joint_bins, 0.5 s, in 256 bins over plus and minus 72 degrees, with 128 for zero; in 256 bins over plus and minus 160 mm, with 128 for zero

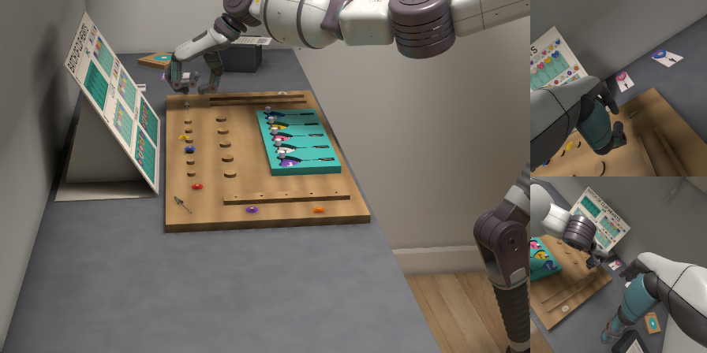R joints 26 143 -35 123 -22 7 153, 538 -547 283, 0 0 -100, 100 0 0, 119, tips 21 -14 152, 30 130 154, 6 130 155. L joints 98 -17 -85 56 37 -63 59, 770 -443 56, 3 -5 -100, -93 38 -5, 7, tips 24 -38 134, 26 -78 136, 8 -54 93. Torso joints 442. Camera 1542 1374 696, -43 -81 -40, -88 47 0

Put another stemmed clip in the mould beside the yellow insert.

128 128 128 128 128 128 128 255 128 128 128 128 128 128 128 128 128 127 118 129 112 125 128 133 16 128 128 128 128 128 128 128 128 128 128
